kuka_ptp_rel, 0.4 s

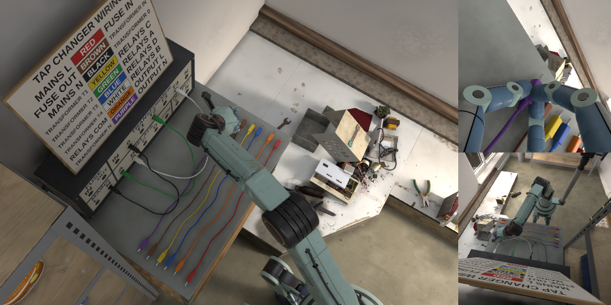R joints 19 27 71 -44 61 153, 565 -352 26, -1 -70 -72, -88 -34 34, 3, tips 0 -12 145, 3 2 140, -10 8 146. Torso joints 20. Base. Camera 298 244 1246, 16 -36 -92, -84 -54 7

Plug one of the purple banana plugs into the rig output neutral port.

PTP_REL {A1 -0.18, A2 -0.79, A3 -0.80, A4 0.53, A5 1.28, A6 -1.09}
GRIP(0.0)
SET_thumb({thumb_x 0.0, thumb_y -2.3, thumb_z 1.3})
SET_index({index_x 3.3, index_y 2.3, index_z 2.6})
SET_middle({middle_x -3.0, middle_y 0.9, middle_z 2.5})
